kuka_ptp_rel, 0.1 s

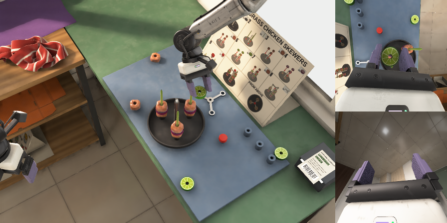R joints 75 5 -89 63 -103 83 -122, 598 20 396, 0 0 -100, 0 100 0, 94. L joints 12 79 -97 124 -30 -70 -43, 172 448 226, 55 33 -77, 51 -86 -1, 44. Torso joints 635. Base. Camera 917 436 1219, -54 -7 -84, -13 99 0

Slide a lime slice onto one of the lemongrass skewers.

R: PTP_REL {A1 -0.02, A2 0.02, A3 -0.01, A4 0.06, A5 0.00, A6 0.00, A7 0.04}
L: PTP_REL {A1 -0.78, A2 -0.85, A3 -0.37, A4 0.55, A5 -0.69, A6 -1.67, A7 -0.01}
L: GRIP(40.4)
